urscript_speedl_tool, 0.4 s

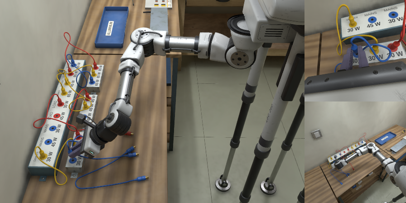R -281 902 699, -75 66 0, 0 0 100, 14. Base. Camera 1804, -1 69 73, 100 1 0

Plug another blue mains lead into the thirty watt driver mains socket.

speedl(in_tool([-0.025, -0.001, 0.019, 0.00, 0.02, 0.00]), a=5)
rq_move(254)
set_base([0.000, 0.000, 0.000])
